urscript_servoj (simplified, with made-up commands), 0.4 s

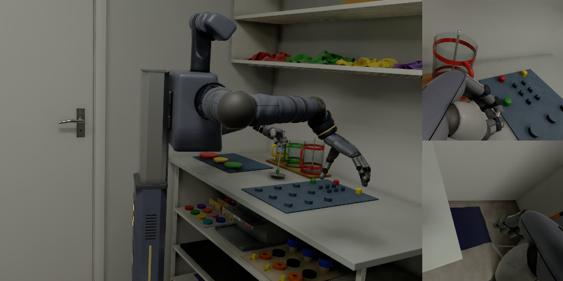R joints 69 101 -68 133 -120 73 -111, 400 -440 240, -1 0 -100, 87 -50 0, 96, tips 15 -12 123, 21 106 124, 4 106 125, -13 107 122, -28 104 102. L joints 22 46 8 67 98 -77 -4, 560 425 162, 0 -82 -57, -100 0 -1, 0, tips 15 -37 125, 23 -53 125, 7 -52 126, -10 -41 58, -22 -41 53. Torso joints 721. Base. Camera -263 -1557 565, 23 96 -19, 97 -22 5
right: servoj([1.1962, 1.7631, -1.1825, 2.3246, -2.0992, 1.2671, -1.9443])
right: rq_move(0)
right: set_thumb([0.015, -0.012, 0.123])
right: set_index([0.021, 0.106, 0.124])
right: set_middle([0.004, 0.106, 0.125])
right: set_ring([-0.013, 0.107, 0.122])
right: set_little([-0.028, 0.104, 0.102])
left: servoj([0.3913, 0.8105, 0.1359, 1.1681, 1.7020, -1.3418, -0.0724])
left: rq_move(254)
left: set_thumb([0.015, -0.037, 0.125])
left: set_index([0.023, -0.053, 0.125])
left: set_middle([0.007, -0.052, 0.126])
left: set_ring([-0.010, -0.041, 0.058])
left: set_little([-0.022, -0.041, 0.053])
set_torso([0.721])
set_base([0.000, 0.000, 0.0000])

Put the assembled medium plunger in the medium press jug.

right: servoj([1.1962, 1.7637, -1.1829, 2.3245, -2.0992, 1.2662, -1.9445])
left: servoj([0.4289, 0.8600, 0.1756, 1.2136, 1.6634, -1.2599, 0.1291])
left: rq_move(255)
left: set_thumb([0.015, -0.047, 0.122])
left: set_index([0.023, -0.051, 0.124])
left: set_middle([0.006, -0.046, 0.123])
left: set_ring([-0.010, -0.042, 0.057])
left: set_little([-0.022, -0.042, 0.052])
set_base([0.000, 0.000, -0.0002])
